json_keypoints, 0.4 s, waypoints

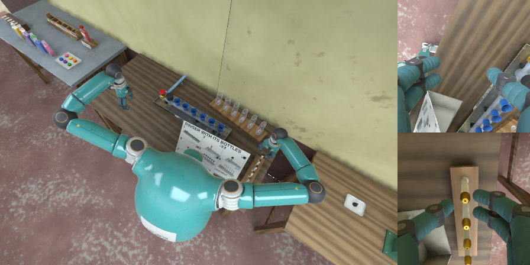R 414 -364 144, 0 0 -100, -18 -98 0, 22, tips 0 -20 146, 12 19 147, -12 18 147. L 299 470 315, 0 0 -100, 97 24 0, 56, tips 0 37 145, 12 -36 147, -12 -36 147. Base. Camera -178 -160 1219, 45 18 -88, 41 -91 3
{"right": {"points": [413.9, -364.6, 263.6, 417.9, -343.8, 143.7, 410.1, -385.1, 143.6], "thumb": [0.0, -20.4, 145.7], "index": [11.5, 18.9, 147.0], "middle": [-11.5, 18.5, 146.5]}, "left": {"points": [298.1, 470.4, 434.7, 335.5, 479.4, 314.9, 261.7, 461.5, 314.6], "thumb": [0.0, 37.1, 145.3], "index": [11.5, -36.0, 146.5], "middle": [-11.5, -35.9, 146.5]}, "base": [0.0, 0.0, 0.000]}

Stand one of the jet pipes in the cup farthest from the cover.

{"right": {"points": [414.7, -363.9, 242.4, 416.9, -351.6, 122.4, 412.6, -376.0, 122.4], "thumb": [0.0, -11.0, 145.7], "index": [11.5, 9.9, 147.1], "middle": [-11.5, 10.3, 146.6]}, "left": {"points": [298.0, 470.4, 434.8, 335.5, 479.4, 315.0, 261.5, 461.4, 314.7], "thumb": [0.0, 37.4, 145.4], "index": [11.5, -36.1, 146.5], "middle": [-11.5, -36.0, 146.5]}, "base": [0.1, 0.1, 0.000]}
